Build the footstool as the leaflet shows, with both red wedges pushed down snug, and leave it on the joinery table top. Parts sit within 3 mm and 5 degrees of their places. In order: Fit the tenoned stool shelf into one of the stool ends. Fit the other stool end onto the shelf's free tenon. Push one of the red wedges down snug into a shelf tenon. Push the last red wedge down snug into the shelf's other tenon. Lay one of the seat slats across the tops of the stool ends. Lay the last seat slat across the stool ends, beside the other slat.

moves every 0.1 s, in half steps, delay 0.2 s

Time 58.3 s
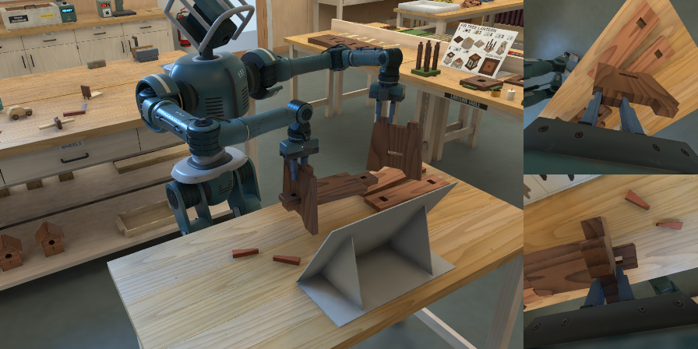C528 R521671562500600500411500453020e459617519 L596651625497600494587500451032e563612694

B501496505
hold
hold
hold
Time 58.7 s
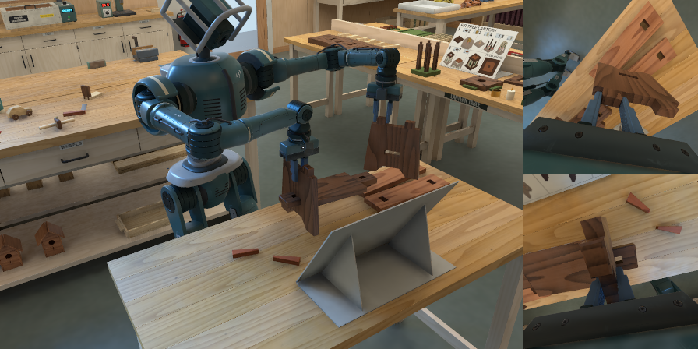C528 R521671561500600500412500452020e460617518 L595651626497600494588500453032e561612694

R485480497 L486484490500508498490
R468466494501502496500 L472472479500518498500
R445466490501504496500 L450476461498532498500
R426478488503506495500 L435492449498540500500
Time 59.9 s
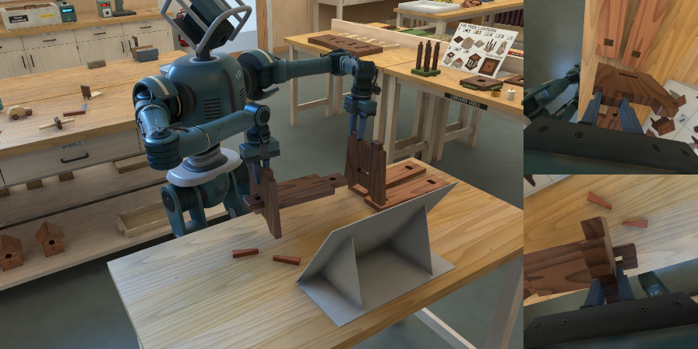C528 R491670555503600501409503458020e434617504 L569657605493600496547500412032e566614682

R523516512 L500524502
R525514514 L500522502
R525514514500500498500 L500522500
R522512510 L500520500
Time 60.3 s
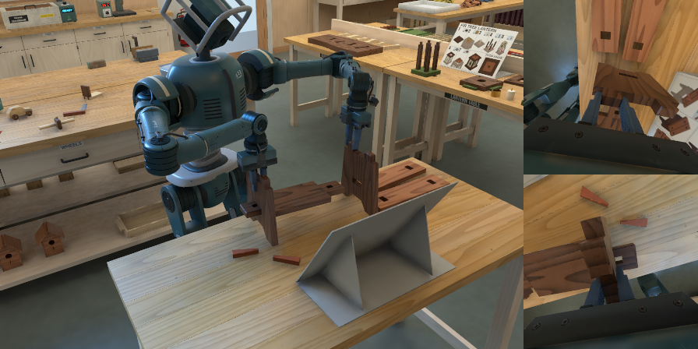C528 R491676556503600501409503458020e434621505 L566664603492600496541499409032e566616680

R516506507
L498504502
hold
hold
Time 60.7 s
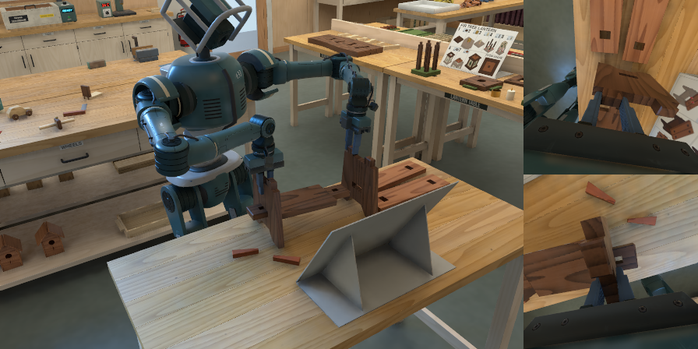C528 R495679558502600500409502458020e440622507 L566668603492600496541499409032e566617680

hold
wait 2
R500492500
R502492500
hold
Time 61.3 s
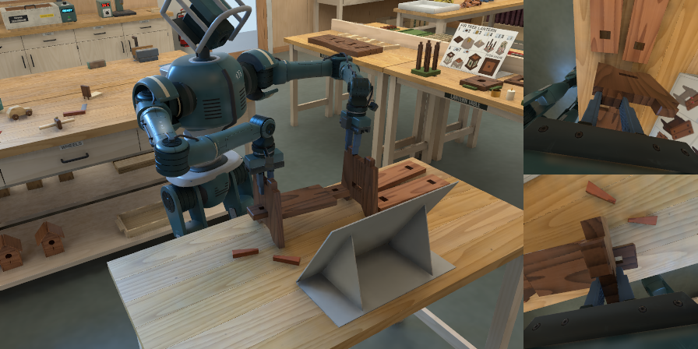C528 R495679558502600500409502458020e440622507 L566668603492600496541499409032e566617681

hold
hold
R513496504
R524496508
R531498510504498497500
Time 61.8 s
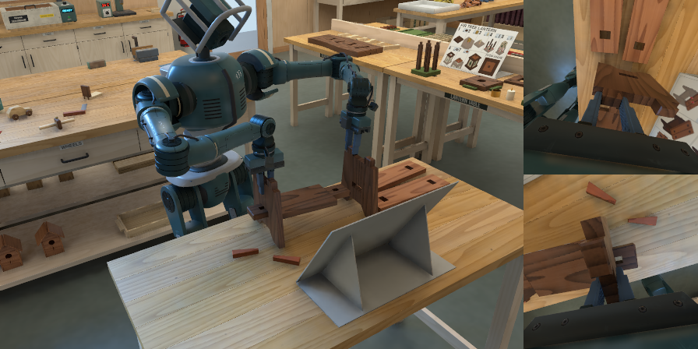C528 R496679558502600500409502458020e440622507 L566668603492600496541499409032e566617681

R531498510
R531496510
R526494509
R516494507
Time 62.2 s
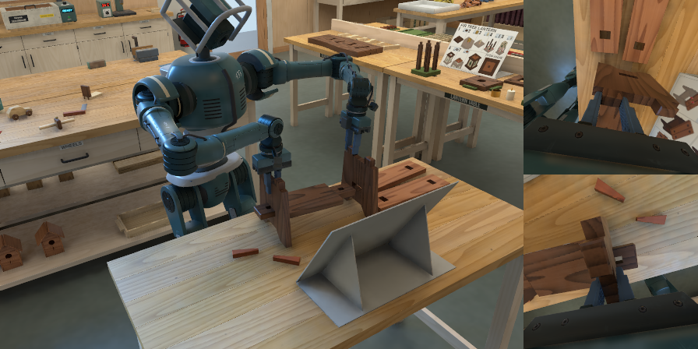C528 R502680560501600501409502458020e444623509 L566668603492600496541499409032e566617681

R507494503
hold
hold
hold
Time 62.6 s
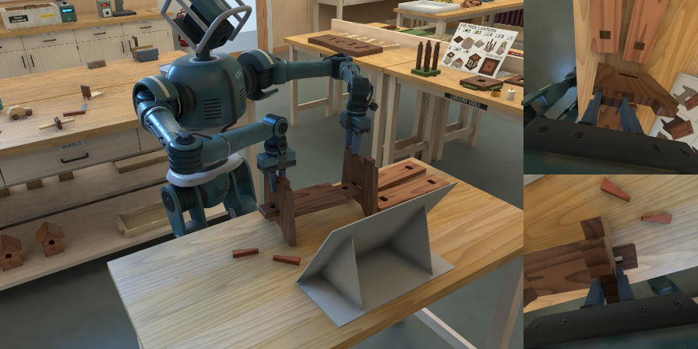C528 R504680561502600501409502458020e447623510 L566668603492600496541499409032e566617681

R507496505
R512496510
R516496511
R518494509
R520494508
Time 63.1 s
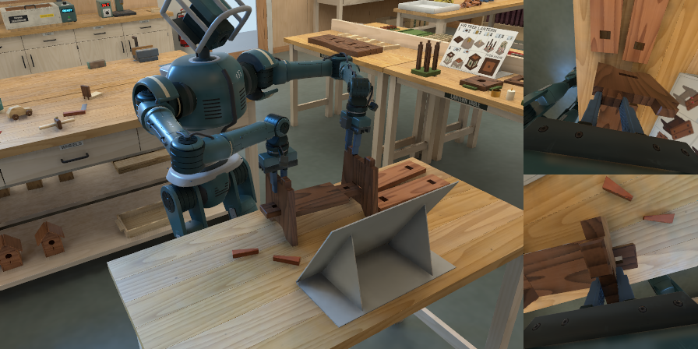C528 R506680562501600501410502457020e449623511 L566668603492600496542499409032e566617681

R518494509
hold
hold
hold
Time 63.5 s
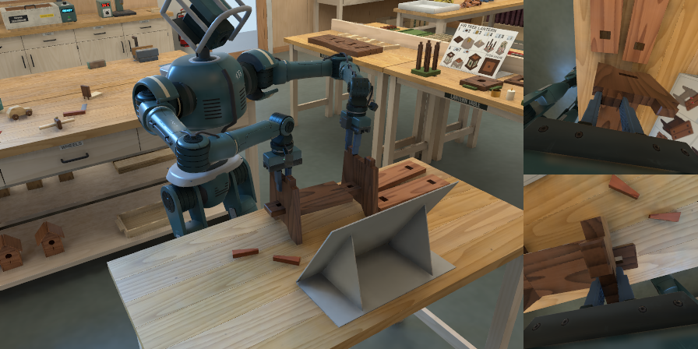C528 R509680563502600501410502457020e452623513 L566668603492600496542499409032e566617681

R509496502
R515500505500500498500 L500504502
R520502508498500500500
R520502508
R520498508
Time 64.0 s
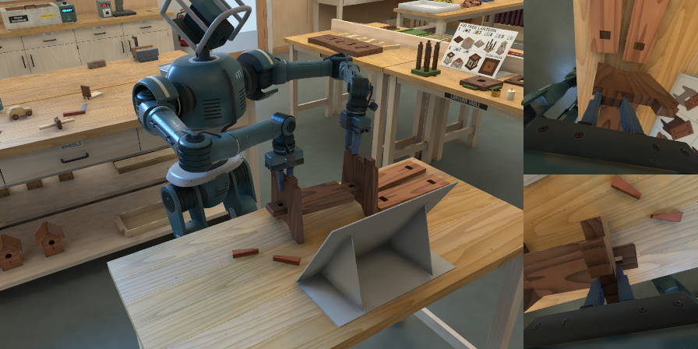C528 R511680564502600501410502457020e453623514 L566668603492600496542499409032e566617681

R522496510
R522496510
R523496512500498498500
R522496510
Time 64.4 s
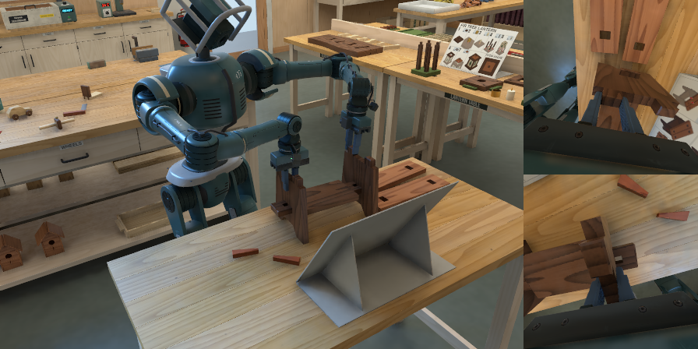C528 R515681565501600501410501457020e457624517 L566668603492600496542499409032e566617681

R525496512
R524496510
R522496510
R514496508
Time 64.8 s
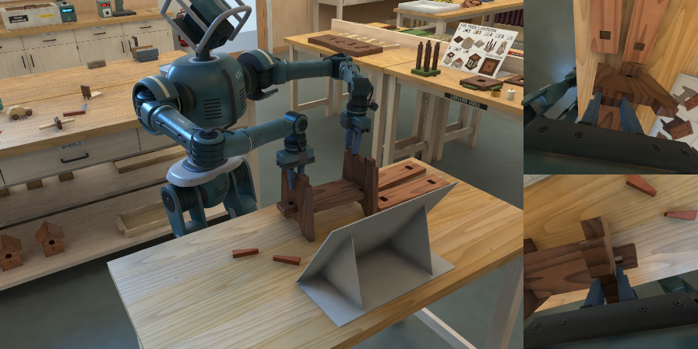C528 R520681568501600500410501456020e461624520 L566668603492600496542499409032e566617681

hold
hold
hold
R500496500 L498502500
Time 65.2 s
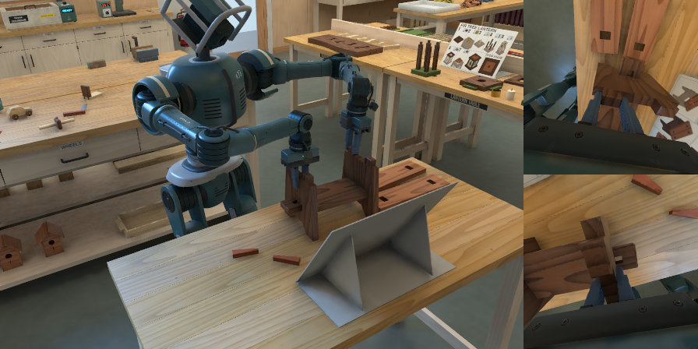C528 R522681569501600500410501457020e464624522 L566668603492600496542499409032e566617681

R498500498498500500530 L498502500500502502524
hold
hold
R498502500500500500500
R500502500
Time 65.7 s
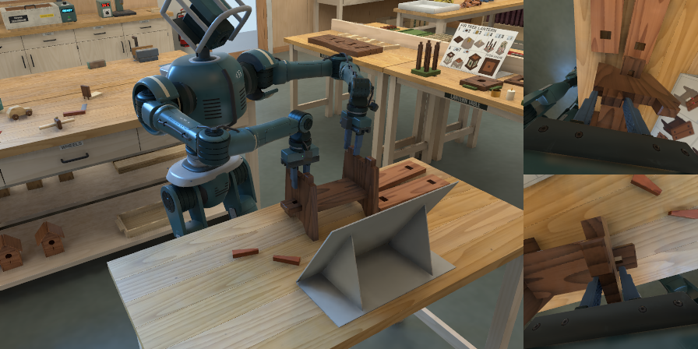C528 R522681569500600499410500457038e464623522 L566668603492600496541500409055e566617680

hold
R500496500 L500496500
R500476500 L500486500
R500450498 L500472500
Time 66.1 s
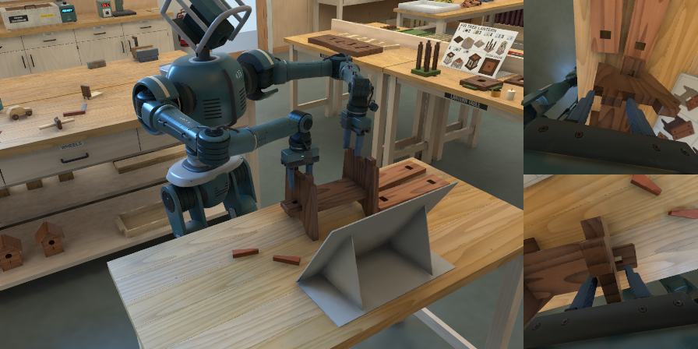C528 R522681569500600500410500457050e464623522 L566668603492600496541500409056e566617681

R500426500 L500462500
R498414500500500500490 L500454500
R500408500 L500454498
R497408493500496500500 L500462498
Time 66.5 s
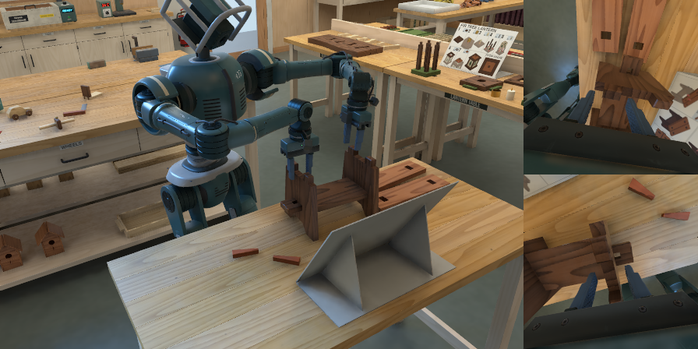C528 R522667569500600500410500457049e464616522 L566661603492600496541500409056e566615680

R485420464500480502500 L500478500
R473438434500464502500 L500492500
R465468411502454502500
R461496402502448500500
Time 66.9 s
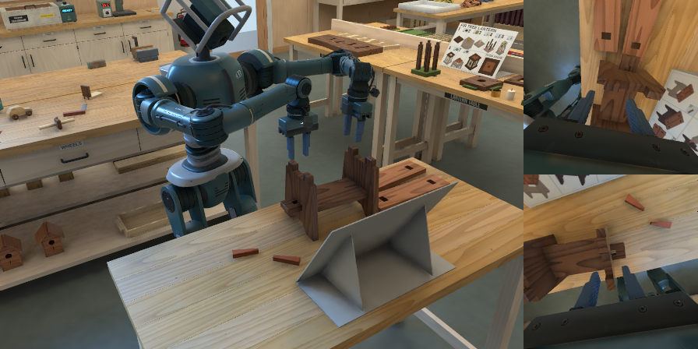C528 R520652564500600499414500448040e462609520 L566656603492600496541500409056e567614680

R459522400500448500500
R460538406498448500500
R463556413498452502500
R469570420500458502500
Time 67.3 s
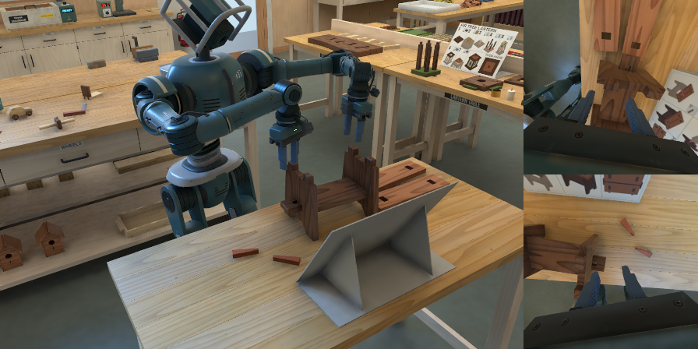C528 R512652544501600500438501422040e448610510 L566656603492600496541500409056e567614679

R473582432500464502500
R477592441500468500500
R481600455500474500500
R485602464500482500500
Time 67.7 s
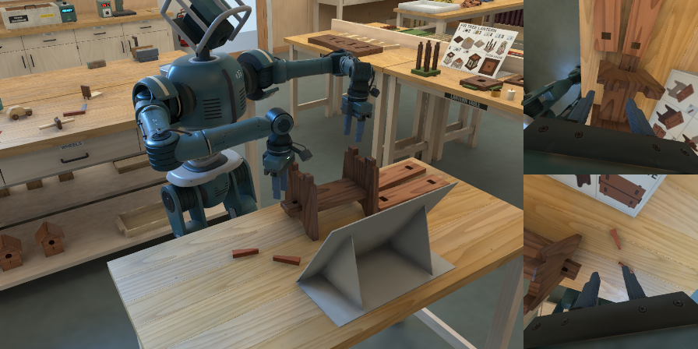C528 R506667528500600500463500407040e436618505 L566656603492600496541500409056e567614679

R489604476498488500500
R493600483498492498500
R497582493500494498500
R497558496
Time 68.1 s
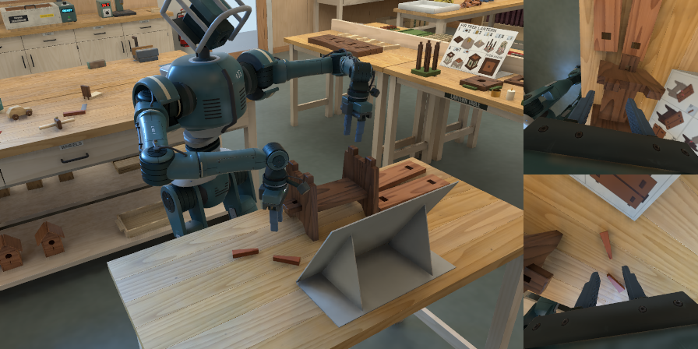C528 R503689522500600500475500403040e430627504 L566656603492600496541500409056e567614679

R500530500
hold
hold
hold
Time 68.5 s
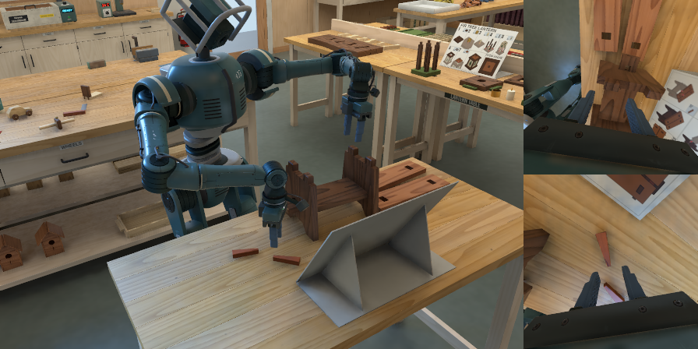C528 R503699521501600500477500403040e430633505 L566656603492600496541500409056e567614679

hold
hold
L502500502
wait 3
R511520502
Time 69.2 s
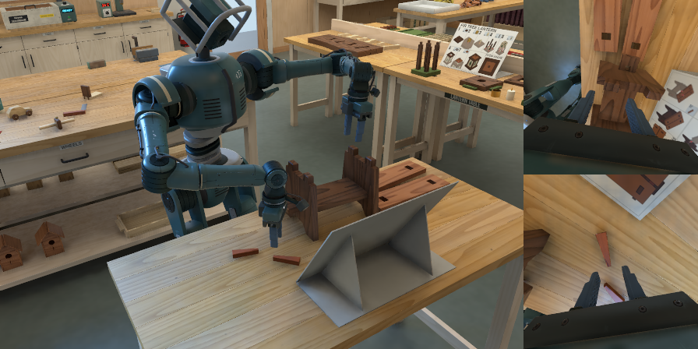C528 R503699521501600500477500403040e430633505 L567656603492600496541500409056e567614680

R519540504
R517558505
R511562502
R504560499
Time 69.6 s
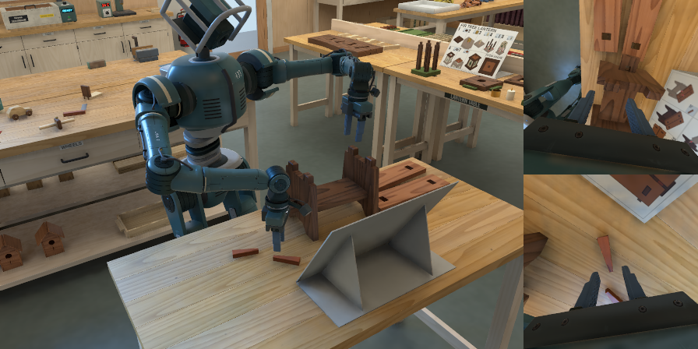C528 R505704521500600500477500403040e432635506 L567656603492600496541500409056e567614680

R500550500
R500530500
hold
hold
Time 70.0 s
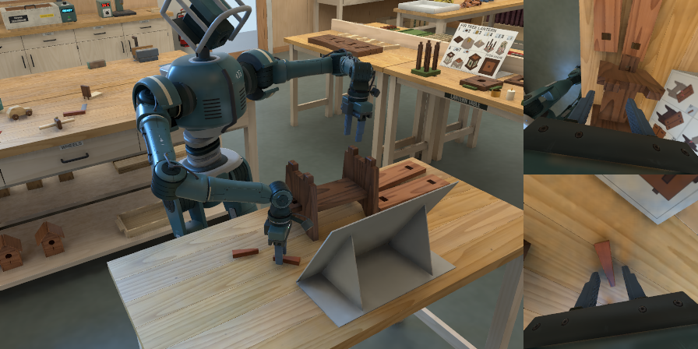C528 R506716521500600500477500403040e434640509 L567656603492600496541500409056e567614680

R498500500500500500460
hold
R500500500
hold
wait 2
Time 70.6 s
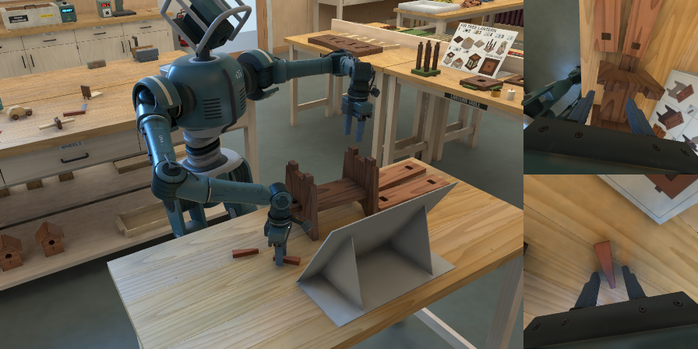C528 R506716521501600500477500403040e434641509 L567656603492600496541500409056e567614680

hold
hold
hold
hold
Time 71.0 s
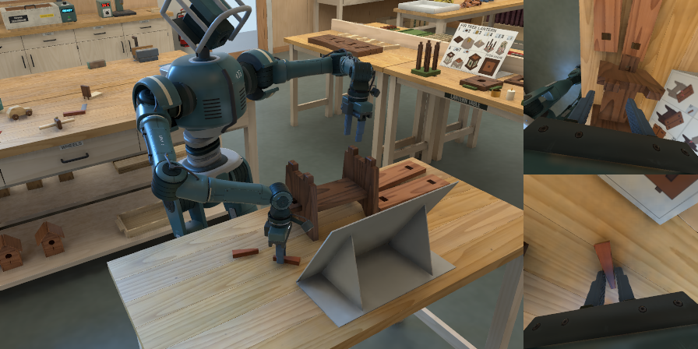C528 R506716521501600500477500403015e435641509 L567656603492600496541500409056e567614680

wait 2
R500474500
R500446500 L500498500498500500489
R502420500 L500484500
R500410500 L500466498
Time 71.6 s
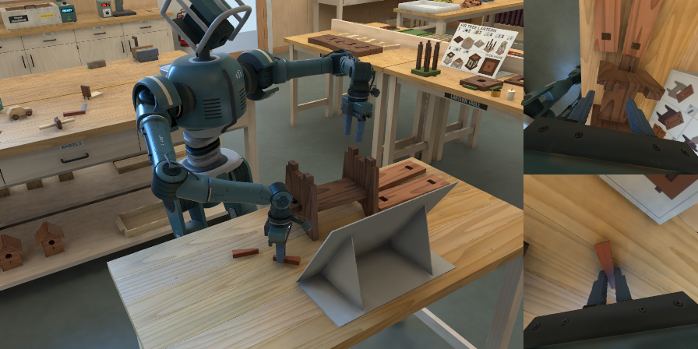C528 R506715522501600500477500403014e434640509 L567656603492600496541500409056e567614680

R503398504 L499444496500504500500
R505390505501500496500 L497430493498508500500
R510388508501498494500 L494426491494512501500e501472485
R512388512502496489500 L491426487493516503500e501470484
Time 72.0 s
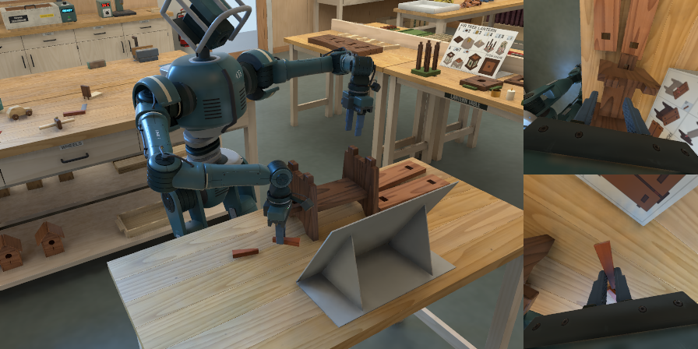C528 R506696522501600500477500403014e433632506 L566649603491600495540499408045e567612679

R518388517504494487500 L491426483493522503500
R520390521503492483500 L490428480490528502500
R528392527502492477500 L487430472484536503500
R531394533503490473500 L484432468480542504500
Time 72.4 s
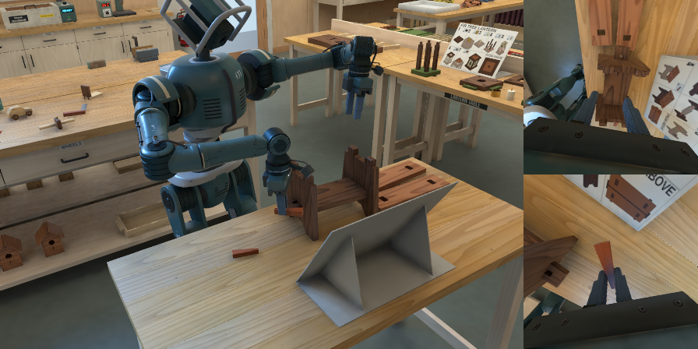C528 R509670525510600502480504402014e432620504 L565632600489599491527495404045e567605674

R536402538504488469500e498466498 L483436465478550502500
R540412541503486465500 L480444459476554501500
R541426543501486463500 L480454457473554499500
R541438543499486464500 L480464457471554497500
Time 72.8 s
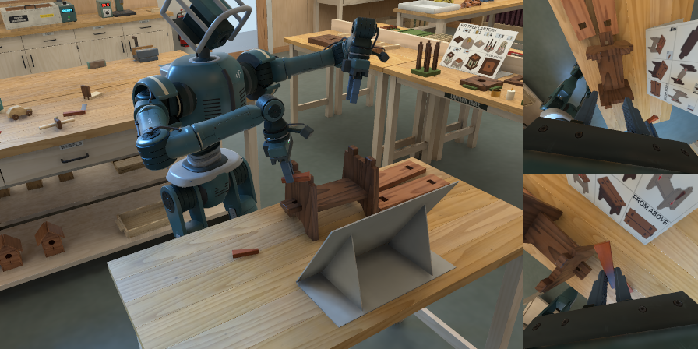C528 R515651531526596504488508401014e431615504 L562619594484597483500483401045e568602669

R543450543499488464500 L480470459471554495500
R541458545499488464500 L480478459468554494500
R541468543499488464500 L478484457468552492500
R539476543499488464500 L480490459468552490500
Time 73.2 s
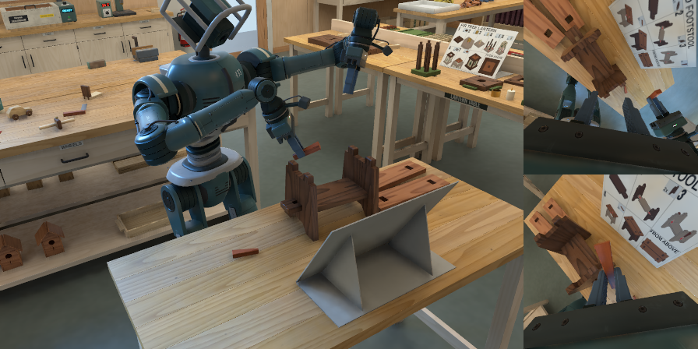C528 R523637540550586508500510400014e432613504 L558611585476593472463465414045e568601664

R539486543497490464500 L480496459467550488500
R538492542497490462500 L480504459465550488500
R537504542495490462500 L480514459465548486500
R534516538496492466500 L481524463467544486500
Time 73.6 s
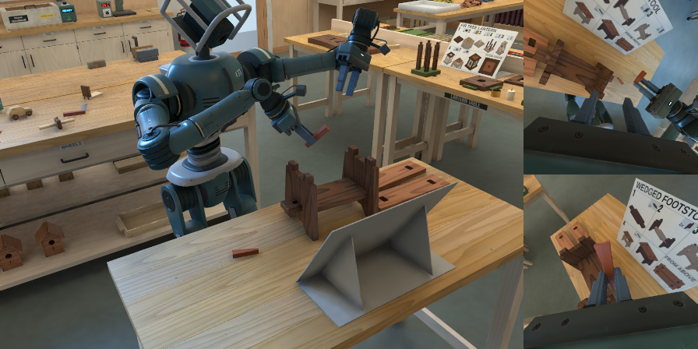C528 R531632549570571512510507401014e433616504 L553609577469587461433451444045e569605660

R526528532497494474500 L485534472473532489500
R516534521499496482500 L492538481482520493500
R506524511 L497526493491510496500
R501510504
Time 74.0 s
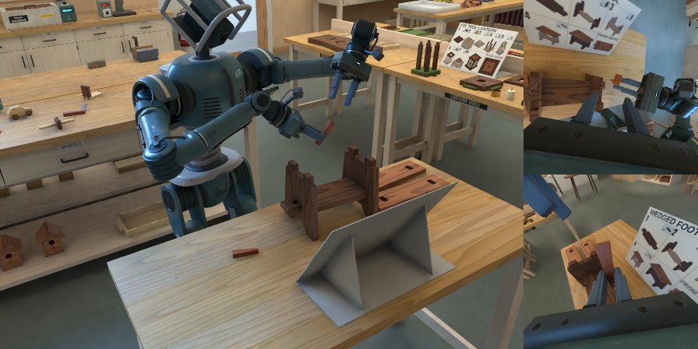C528 R538634557584553515517501401014e434625505 L549613569463580452416449479045e569611658

hold
L500500500
hold
hold
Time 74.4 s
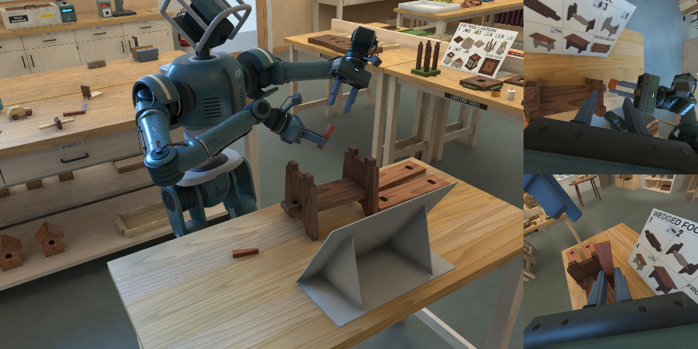C528 R539638558585550515517500402014e434628506 L549616568463579451415450485045e569614659

hold
R500500498
hold
hold
R500502498
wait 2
L490516490
L480532479e501508494
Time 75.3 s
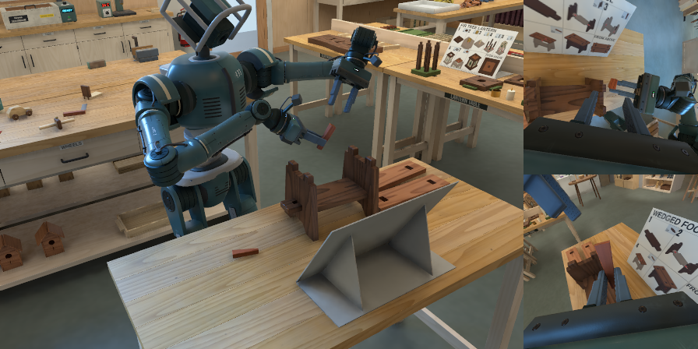C528 R539638558585550515517500402014e434628506 L549616568463579451415450485045e569614659

L472544473e500510488
L474544470
L476544472
L481538477
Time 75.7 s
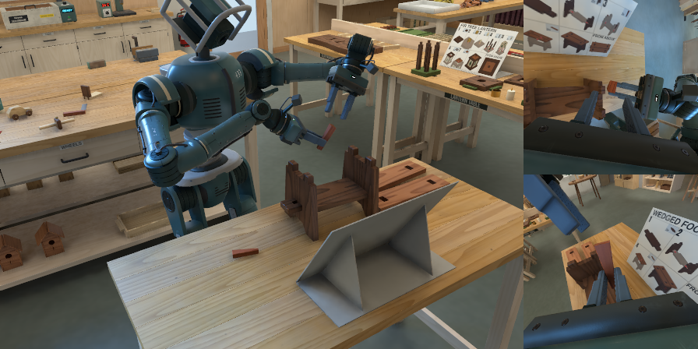C528 R539638558585550515517500402014e434629506 L545622565463579451415450485045e569615658

L488522488
hold
L500500500
L502500500500500500460
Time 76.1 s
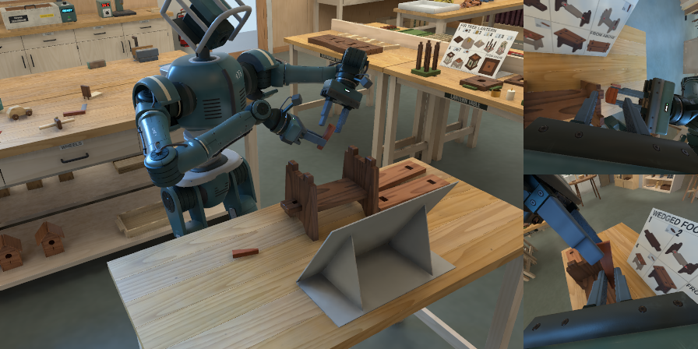C528 R539638558585550515517500402014e434629506 L541629560462579451415450485045e569618655

L500500500500500500460
L500500500500500500460
hold
hold
